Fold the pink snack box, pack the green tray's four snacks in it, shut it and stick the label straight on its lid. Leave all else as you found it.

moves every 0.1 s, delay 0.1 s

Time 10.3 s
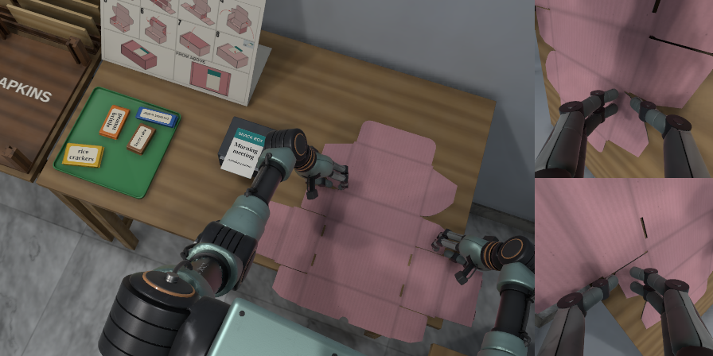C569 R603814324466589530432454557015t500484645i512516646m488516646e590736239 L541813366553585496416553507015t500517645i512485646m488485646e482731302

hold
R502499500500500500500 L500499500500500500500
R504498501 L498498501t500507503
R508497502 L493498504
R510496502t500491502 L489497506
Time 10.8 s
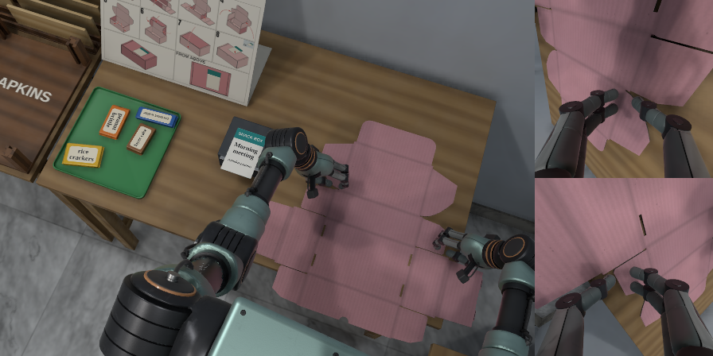C569 R604813325466589530432454557020t500479647i512516646m488516646e591736240 L541813367553585496416553507018t500520647i512485646m488485646e481731302

R509489501t500494501 L489493505t500503501
R507482501501499501500t500497500 L491490502
R505487503504495506500t500506498 L495487498t500496498
R506496506507491510500t500509498 L498485496t500495498
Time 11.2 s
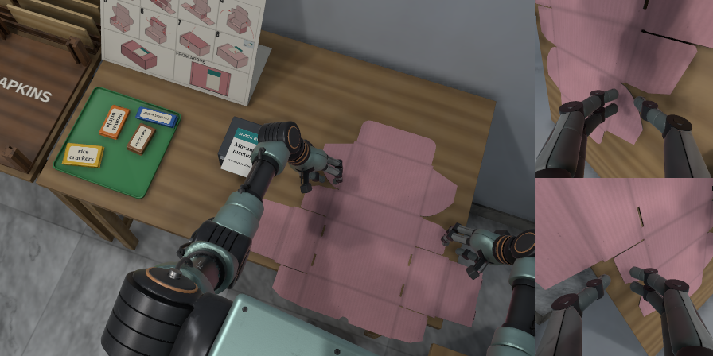C569 R608808327464588531432453556026t500473648i512516646m488516646e593736240 L537810369553585496415553507021t500523648i512485646m488485646e479732302

R507501508508489513500t500509498 L499485495t500495498
R507501507508491512500 L502488491499502499500t500496499
R504500504505495507500 L508496475496506497500t500491496i500505498m500505498
L515502459493510494500t500494499i500504500m500504500
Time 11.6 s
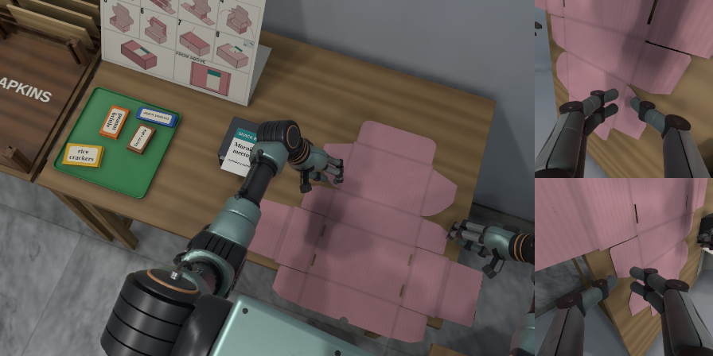C569 R610808330446577534435436541017t500482646i512516646m488516646e603729248 L538805366553584494416554508015t500517646i512485646m488485646e477734299

L518504451492511493500t500496501
L519505450492512493500t500499502i500502501m500502501
L519507452492511494500t500497501i500504501m500504501
L516510459493509495500t500495500i500504500m500504500
